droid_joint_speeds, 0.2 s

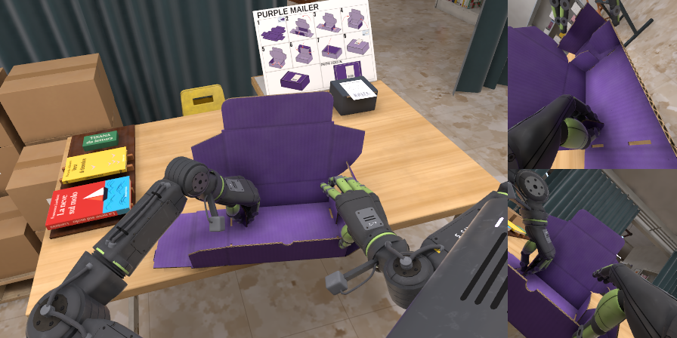R joints 103 13 -100 131 17 -98 105, 430 65 911, 66 18 -73, 70 21 69, 96, tips 15 -14 122, 21 106 124, 4 106 125, -12 107 121, -28 104 102. L joints 74 63 -63 101 94 -66 -34, 505 260 826, 20 9 -98, -42 91 0, 0, tips 17 -43 123, 24 -56 126, 4 -53 125, -12 -51 121, -25 -50 108. Torso joints 226. Base. Camera -73 186 1461, 76 5 -64, 1 -100 -6

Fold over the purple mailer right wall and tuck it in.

[0.02, -0.52, -0.04, -0.25, 0.22, -0.99, 0.39, 0.00, 0.001, 0.005, 0.003, 0.000, 0.000, 0.000, 0.000, 0.000, 0.000, 0.000, 0.000, 0.000, 0.000, 0.000, 0.000, -0.01, 0.00, 0.00, 0.00, 0.00, 0.01, 0.00, 1.00, 0.000, 0.000, 0.000, 0.000, 0.000, 0.000, 0.000, 0.000, 0.000, 0.000, 0.000, 0.000, 0.000, 0.000, 0.000, 0.004, 0.000, 0.000, 0.00]
